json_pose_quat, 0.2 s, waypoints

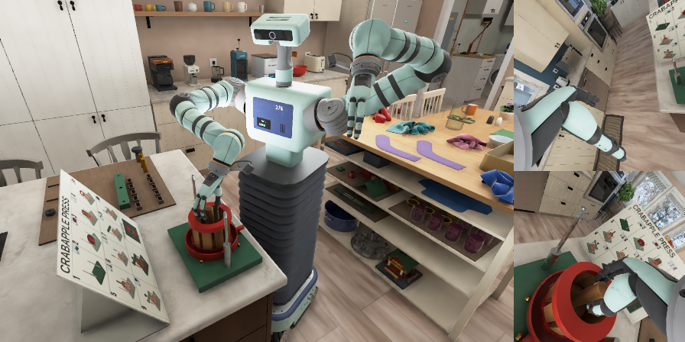R 504 99 146, 0 2 -100, 100 -6 0, 38, tips 7 17 104, 18 65 106, 4 70 105. L 311 392 422, 0 0 -100, -91 -42 0, 81, tips 13 10 103, 18 -89 104, 3 -90 105. Base. Camera 924 603 644, -68 -54 -49, -63 78 1
{"right": {"position": [0.504, 0.099, 0.146], "rotation": [0.007, -0.729, -0.684, -0.004], "gripper": 0.038, "thumb": [0.007, 0.017, 0.104], "index": [0.018, 0.065, 0.106], "middle": [0.004, 0.070, 0.105]}, "left": {"position": [0.311, 0.392, 0.422], "rotation": [0.002, 0.842, -0.540, 0.001], "gripper": 0.081, "thumb": [0.013, 0.010, 0.103], "index": [0.018, -0.089, 0.104], "middle": [0.003, -0.090, 0.105]}, "base": [0.000, 0.000, 0.000]}

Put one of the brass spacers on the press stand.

{"right": {"position": [0.504, 0.099, 0.156], "gripper": 0.040, "thumb": [0.012, 0.012, 0.105], "middle": [0.004, 0.067, 0.105]}, "left": {"rotation": [0.001, 0.842, -0.540, 0.000]}, "base": [0.000, 0.000, 0.001]}
